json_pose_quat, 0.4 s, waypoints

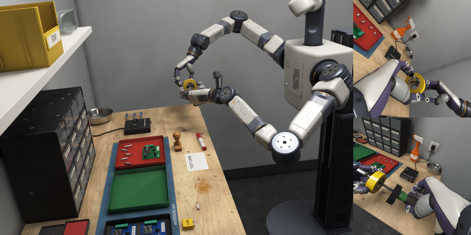R 569 -209 166, 0 40 -92, 100 4 2, 24, tips 15 26 124, 21 65 126, 4 67 125, -13 67 122, -27 62 109. L 566 -92 187, 11 -99 6, -97 -10 24, 54, tips 15 -11 124, 24 -80 125, 6 -80 125, -10 -43 56, -22 -42 51. Base. Camera 798 1356 684, -10 -91 -40, -98 15 -9
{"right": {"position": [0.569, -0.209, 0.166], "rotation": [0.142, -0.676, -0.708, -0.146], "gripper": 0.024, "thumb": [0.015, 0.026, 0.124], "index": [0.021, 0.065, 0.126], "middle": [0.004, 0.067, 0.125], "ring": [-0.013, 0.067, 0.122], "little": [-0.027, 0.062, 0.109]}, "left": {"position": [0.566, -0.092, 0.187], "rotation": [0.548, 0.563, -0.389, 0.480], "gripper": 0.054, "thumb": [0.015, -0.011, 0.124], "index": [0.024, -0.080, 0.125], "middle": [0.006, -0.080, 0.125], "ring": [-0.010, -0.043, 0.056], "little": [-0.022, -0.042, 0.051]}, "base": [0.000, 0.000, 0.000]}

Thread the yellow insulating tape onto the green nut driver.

{"right": {"position": [0.569, -0.210, 0.166], "rotation": [0.143, -0.676, -0.708, -0.148], "gripper": 0.010, "thumb": [0.015, 0.053, 0.115], "index": [0.020, 0.049, 0.120], "middle": [0.005, 0.056, 0.121], "ring": [-0.012, 0.063, 0.121]}, "left": {"position": [0.567, -0.118, 0.173], "rotation": [0.548, 0.563, -0.389, 0.481], "gripper": 0.039, "thumb": [0.016, -0.034, 0.121], "index": [0.023, -0.070, 0.125], "middle": [0.006, -0.069, 0.123]}}
